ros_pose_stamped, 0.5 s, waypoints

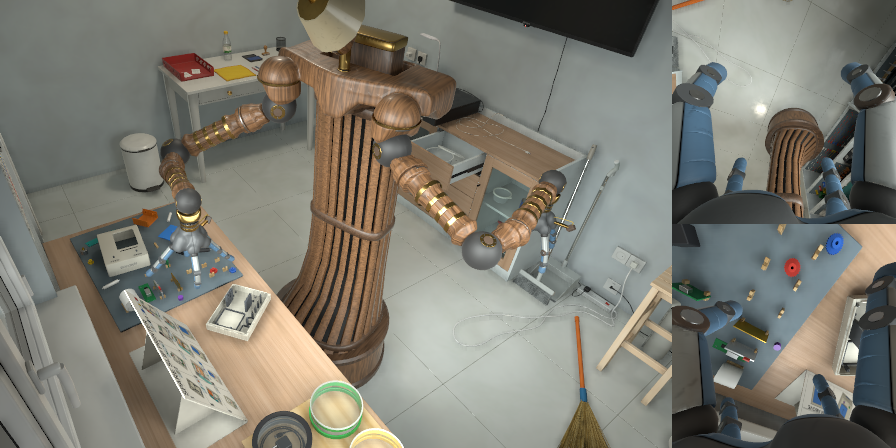R 596 -208 115, 8 -3 -100, 50 87 1, 153, tips 0 -88 179, 140 0 163, 0 85 179, -140 0 163. L -153 714 211, 0 -1 -100, 66 75 0, 195, tips 0 110 179, 110 0 179, 0 -110 179, -110 0 179. Base. Camera 1322 836 1279, -66 -42 -62, -57 82 6
right_pose: {position: {x: 0.5962, y: -0.2081, z: 0.1153}, orientation: {x: 0.256, y: 0.966, z: -0.005, w: 0.043}}
right_gripper: {position: 0.1528}
right_thumb: {thumb_x: 0.0000, thumb_y: -0.0876, thumb_z: 0.1793}
right_index: {index_x: 0.1398, index_y: 0.0000, index_z: 0.1629}
right_middle: {middle_x: 0.0002, middle_y: 0.0849, middle_z: 0.1795}
right_ring: {ring_x: -0.1403, ring_y: 0.0000, ring_z: 0.1626}
left_pose: {position: {x: -0.1526, y: 0.7140, z: 0.2107}, orientation: {x: 0.353, y: 0.936, z: -0.002, w: 0.002}}
left_gripper: {position: 0.1954}
left_thumb: {thumb_x: 0.0000, thumb_y: 0.1097, thumb_z: 0.1789}
left_index: {index_x: 0.1098, index_y: 0.0000, index_z: 0.1788}
left_middle: {middle_x: 0.0000, middle_y: -0.1098, middle_z: 0.1788}
left_ring: {ring_x: -0.1098, ring_y: 0.0000, ring_z: 0.1788}
base: {forward: 0.0000, left: 0.0000, turn_left: 0.000}

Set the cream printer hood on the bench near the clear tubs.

right_pose: {position: {x: 0.6155, y: -0.3511, z: 0.1159}, orientation: {x: 0.534, y: 0.845, z: -0.012, w: 0.023}}
right_gripper: {position: 0.1587}
right_thumb: {thumb_x: 0.0000, thumb_y: -0.0897, thumb_z: 0.1794}
right_index: {index_x: 0.1426, index_y: 0.0000, index_z: 0.1608}
right_middle: {middle_x: 0.0002, middle_y: 0.0889, middle_z: 0.1789}
right_ring: {ring_x: -0.1421, ring_y: 0.0000, ring_z: 0.1605}
left_pose: {position: {x: -0.1525, y: 0.7141, z: 0.2106}, orientation: {x: 0.353, y: 0.936, z: -0.002, w: 0.001}}
base: {forward: 0.0001, left: -0.0001, turn_left: 0.000}
